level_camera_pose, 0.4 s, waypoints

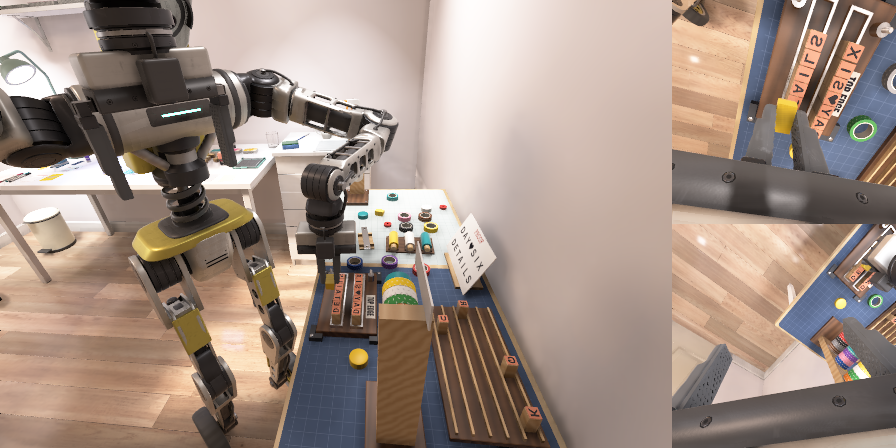R -186 116 336, 0 100 0, 70 0 71, 110. L -35 414 491, 0 100 -1, 100 0 -5, 17. Base. Camera 526, -3 51 86, 100 5 0
R454529334500600500570500571110 L491604373500600499600500495017 B500500500

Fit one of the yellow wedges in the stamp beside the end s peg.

L496608393500600500599500490000
